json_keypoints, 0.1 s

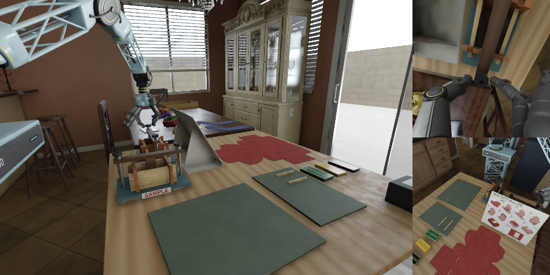R 559 650 182, 1 -1 -100, -98 -20 -1, 38, tips 0 -32 176, 30 124 157, 0 29 178, -30 125 156. Base. Camera 411 -573 439, 37 88 -29, 92 -40 -4
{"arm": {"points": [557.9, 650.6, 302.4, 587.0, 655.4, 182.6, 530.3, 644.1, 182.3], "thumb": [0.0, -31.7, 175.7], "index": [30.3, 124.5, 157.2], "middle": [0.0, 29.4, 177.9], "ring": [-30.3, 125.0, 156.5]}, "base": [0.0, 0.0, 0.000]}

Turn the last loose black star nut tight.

{"arm": {"points": [558.0, 651.0, 302.1, 583.2, 654.1, 182.2, 534.3, 646.0, 182.0], "thumb": [0.0, -26.7, 175.7], "index": [30.3, 123.9, 157.7], "middle": [0.0, 24.4, 177.9], "ring": [-30.3, 125.1, 156.4]}, "base": [0.1, 0.0, 0.000]}
